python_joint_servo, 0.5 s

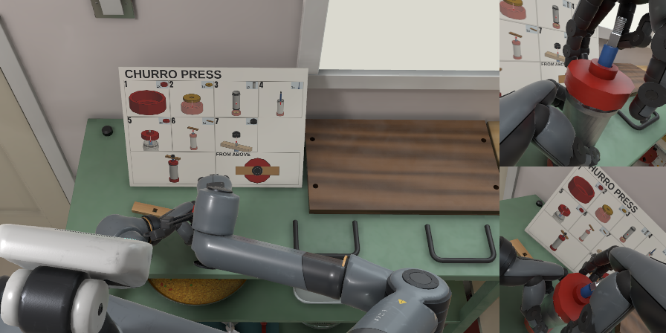R joints 51 36 -81 116 19 -72 76, 473 56 168, 0 -1 -100, 93 38 0, 78, tips 16 -1 124, 28 93 125, 6 94 125, -13 42 59. L joints -11 24 -29 109 38 -30 38, 471 53 76, 4 -78 -62, -100 -5 0, 46, tips 16 -15 124, 26 -75 124, 6 -80 125, -14 -43 56. Torso joints 778. Base. Camera -59 -193 1223, 52 17 -84, 31 -95 0
right.servo_j([0.895, 0.637, -1.414, 2.023, 0.328, -1.262, 1.321])
right.gripper.move(0.078)
right.move_thumb(0.016, -0.001, 0.124)
right.move_index(0.028, 0.093, 0.125)
right.move_middle(0.006, 0.094, 0.125)
right.move_ring(-0.013, 0.042, 0.059)
left.servo_j([-0.199, 0.417, -0.511, 1.907, 0.669, -0.516, 0.656])
left.gripper.move(0.046)
left.move_thumb(0.016, -0.015, 0.124)
left.move_index(0.026, -0.075, 0.124)
left.move_middle(0.006, -0.080, 0.125)
left.move_ring(-0.014, -0.043, 0.056)
torso.move(0.778)
base.move(0.000, 0.000, 0.000)

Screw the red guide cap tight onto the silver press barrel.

right.servo_j([1.210, 0.805, -1.578, 1.967, 1.087, -0.598, 0.247])
right.gripper.move(0.080)
right.move_thumb(0.017, -0.002, 0.124)
right.move_index(0.028, 0.094, 0.125)
right.move_middle(0.006, 0.095, 0.125)
right.move_ring(-0.013, 0.040, 0.066)
left.servo_j([-0.197, 0.418, -0.512, 1.905, 0.673, -0.516, 0.656])
left.gripper.move(0.031)
left.move_thumb(0.018, -0.039, 0.119)
left.move_index(0.027, -0.065, 0.123)
left.move_middle(0.004, -0.066, 0.121)
left.move_ring(-0.013, -0.042, 0.057)
